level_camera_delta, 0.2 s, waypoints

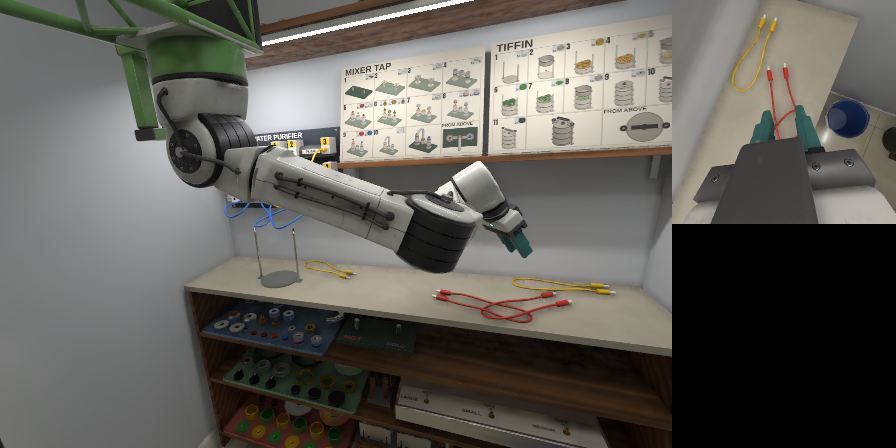R 442 292 730, 57 81 11, 19 0 -98, 33. Base. Camera 476, -2 26 97, 100 7 0

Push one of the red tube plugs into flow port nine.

R499499500 B505491500
